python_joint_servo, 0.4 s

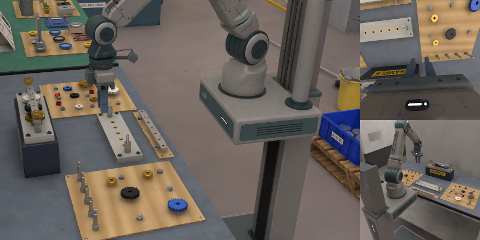R joints -18 31 -2 98 2 52 13, 563 151 217, -1 0 -100, -4 100 0, 24. Torso joints 580. Base. Camera 768 1485 870, -28 -84 -46, -96 29 5
arm.servo_j([-0.322, 0.545, -0.041, 1.702, 0.028, 0.901, 0.232])
arm.gripper.move(0.024)
torso.move(0.580)
base.move(0.000, 0.000, 0.000)

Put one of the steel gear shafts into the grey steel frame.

arm.servo_j([-0.345, 0.782, -0.033, 1.442, 0.027, 0.917, 0.257])
